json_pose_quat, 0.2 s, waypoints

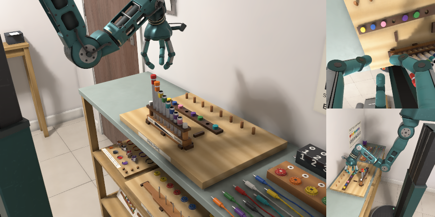R 457 -69 219, -1 0 -100, -88 -48 1, 39, tips 0 -28 152, 24 14 152, -24 14 153. Base. Camera -360 -800 573, 67 60 -44, 65 -76 -5
{"arm": {"position": [0.457, -0.069, 0.219], "rotation": [0.004, 0.860, -0.510, -0.003], "gripper": 0.039, "thumb": [0.000, -0.028, 0.152], "index": [0.024, 0.014, 0.152], "middle": [-0.024, 0.014, 0.153]}, "base": [0.000, 0.000, 0.000]}

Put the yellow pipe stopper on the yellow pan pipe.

{"arm": {"position": [0.516, -0.044, 0.135], "rotation": [0.000, 0.898, -0.440, 0.001], "gripper": 0.040, "thumb": [0.000, -0.029, 0.152], "index": [0.025, 0.014, 0.152], "middle": [-0.024, 0.014, 0.152]}}
